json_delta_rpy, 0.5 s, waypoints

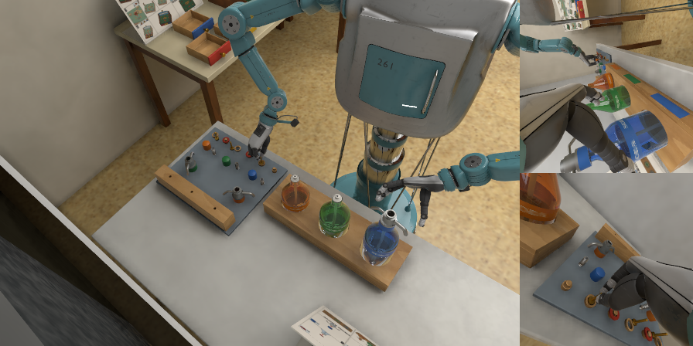R 287 -378 798, 5 -2 -100, 96 -29 5, 0, tips 15 40 125, 16 56 126, 6 44 70. L 353 133 914, 80 -16 -57, 20 98 0, 96, tips 15 20 119, 21 -113 120, 4 -114 121. Base. Camera 970 132 1896, -46 -35 -82, -50 86 -9

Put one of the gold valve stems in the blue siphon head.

{"right": {"position": {"x": 0.9, "y": 6.3, "z": 19.6}, "rotation": {"roll": 0.0, "pitch": 0.0, "yaw": 0.3}, "thumb": {"thumb_x": 0.6, "thumb_y": 7.3, "thumb_z": -2.0}, "index": {"index_x": 1.0, "index_y": -7.0, "index_z": -2.1}, "middle": {"middle_x": 0.0, "middle_y": 0.0, "middle_z": -3.2}}, "left": {"position": {"x": 0.1, "y": -0.3, "z": 0.0}, "thumb": {"thumb_x": 0.1, "thumb_y": 0.0, "thumb_z": 0.0}, "index": {"index_x": 0.1, "index_y": -0.1, "index_z": -0.2}, "middle": {"middle_x": 0.1, "middle_y": 0.4, "middle_z": 0.1}}, "base": {"forward": -0.2, "left": -0.2, "turn_left": 0.0}}
